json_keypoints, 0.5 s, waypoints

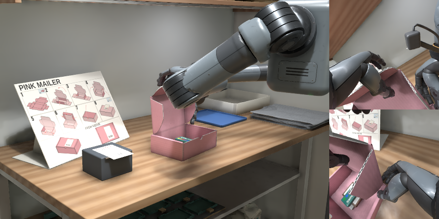R 518 -187 874, -30 60 -74, 93 3 -36, 32, tips 17 22 124, 26 71 124, 6 70 124, -15 71 121. L 557 -135 1011, 50 -7 -87, -85 15 -50, 75, tips 17 -1 124, 28 -92 124, 6 -92 125, -17 -92 121. Base. Camera -160 1202 1292, 48 -85 -23, -87 -49 1
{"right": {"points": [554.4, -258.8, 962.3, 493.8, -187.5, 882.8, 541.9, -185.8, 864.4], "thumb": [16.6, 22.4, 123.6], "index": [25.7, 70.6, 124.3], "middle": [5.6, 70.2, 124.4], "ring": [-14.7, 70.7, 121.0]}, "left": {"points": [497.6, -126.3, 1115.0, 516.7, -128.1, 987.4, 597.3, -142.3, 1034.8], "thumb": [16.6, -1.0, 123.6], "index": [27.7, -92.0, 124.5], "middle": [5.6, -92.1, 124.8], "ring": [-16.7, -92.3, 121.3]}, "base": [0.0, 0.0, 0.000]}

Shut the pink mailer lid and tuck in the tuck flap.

{"right": {"points": [552.8, -259.6, 952.4, 500.1, -188.3, 869.6, 534.5, -187.2, 856.7], "thumb": [11.7, 36.1, 120.6], "index": [25.3, 71.2, 124.3], "middle": [5.6, 69.5, 124.3], "ring": [-14.4, 70.9, 121.1]}, "left": {"points": [509.3, -125.0, 1104.5, 494.7, -123.9, 976.3, 584.7, -139.9, 1000.9], "thumb": [16.7, -0.7, 123.5], "index": [27.5, -92.2, 124.5], "middle": [5.6, -92.3, 124.8], "ring": [-17.0, -92.4, 121.3]}}
